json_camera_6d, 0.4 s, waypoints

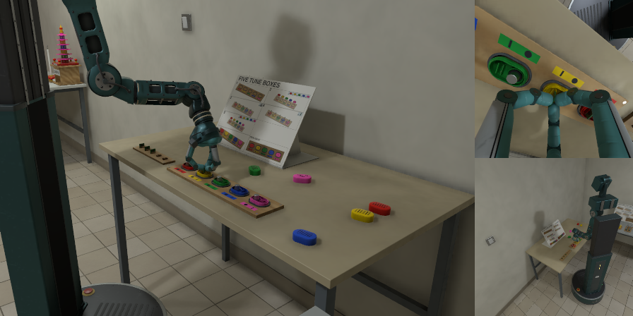R -100 39 1326, -3 93 37, -64 -30 71, 5, tips 0 -11 136, 9 5 136, -9 5 136. Base. Camera 495, 0 -95 -32
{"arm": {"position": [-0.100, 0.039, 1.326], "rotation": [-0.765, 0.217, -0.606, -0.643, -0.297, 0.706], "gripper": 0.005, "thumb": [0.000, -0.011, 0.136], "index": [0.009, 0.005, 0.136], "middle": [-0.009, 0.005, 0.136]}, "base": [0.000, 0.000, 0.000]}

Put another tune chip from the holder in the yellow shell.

{"arm": {"position": [-0.100, 0.049, 1.330], "rotation": [-0.765, 0.219, -0.606, -0.644, -0.295, 0.706], "gripper": 0.000, "thumb": [0.000, -0.008, 0.135], "index": [0.007, 0.004, 0.134], "middle": [-0.008, 0.005, 0.135]}, "base": [0.000, 0.000, 0.000]}
